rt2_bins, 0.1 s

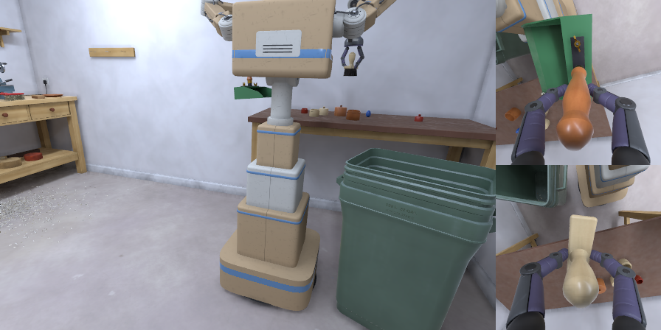R 309 -292 1172, 0 -3 -100, 26 97 -3, 29, tips 0 -22 146, 0 24 145. L 337 294 1163, -3 -14 -99, 27 95 -14, 25, tips 0 20 146, 0 -21 147. Base. Camera -1297 -314 1116, 89 33 -32, 35 -94 2

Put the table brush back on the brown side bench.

0 129 129 128 128 128 128 226 128 128 128 128 128 128 129 129 128 128 128 128 235 128 128 128 128 128 128 138 128 134
